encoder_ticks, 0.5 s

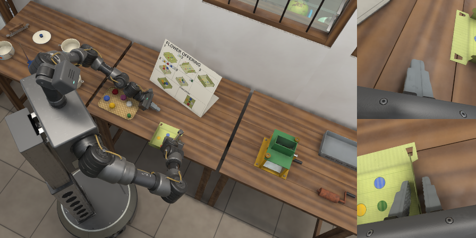R joints 47 35 -89 92 -19 -35 -102, 541 -148 19, 49 33 -81, 56 -83 -1, 21. L joints 44 32 -89 84 -6 -16 -122, 555 92 22, 50 -58 -64, -75 -66 0, 0. Torso joints 872. Base. Camera 24 -808 1768, 30 39 -87, 84 -53 5
2585,2451,1033,3091,1830,1654,886,21,2544,2415,1039,3005,1980,1861,661,0,872,0,0,2048

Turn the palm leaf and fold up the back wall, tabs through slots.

2585,2450,1033,3089,1829,1655,886,5,2544,2415,1039,3005,1980,1861,661,0,872,0,0,2048
